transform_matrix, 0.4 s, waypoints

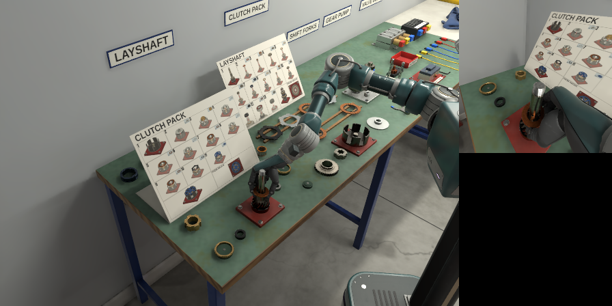R 606 40 65, 9 47 -88, 98 -18 0, 14, tips 15 26 123, 16 65 124, 6 45 63, -10 42 56, -22 42 51. Base. Camera 610 920 930, 8 -78 -62, -100 -10 -1
matrix: 0.153 0.985 0.085 0.606 0.864 -0.175 0.471 0.040 0.479 0.001 -0.878 0.065; gripper: 0.014; thumb: 0.015 0.026 0.123; index: 0.016 0.065 0.124; middle: 0.006 0.045 0.063; ring: -0.010 0.042 0.056; little: -0.022 0.042 0.051
base: 0.000 0.000 0.000

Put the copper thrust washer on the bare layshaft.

matrix: 0.154 0.985 0.083 0.604 0.865 -0.175 0.471 0.040 0.478 -0.001 -0.878 0.060; gripper: 0.000; thumb: 0.017 0.036 0.121; index: 0.017 0.055 0.121; ring: -0.010 0.043 0.056; little: -0.021 0.041 0.052
